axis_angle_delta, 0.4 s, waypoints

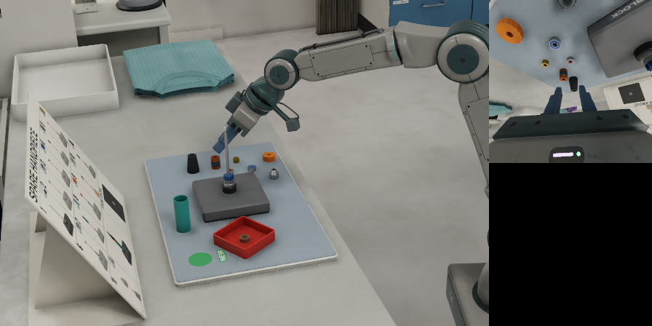R 651 -195 84, 62 -15 -77, 24 97 1, 33. Base. Camera 529 1363 852, 4 -88 -47, -100 -2 -5

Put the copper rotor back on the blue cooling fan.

position: 1.5 -2.0 -0.4; rotation: -0.72 -0.67 -0.17 0.3
base: 0.0 0.0 0.0
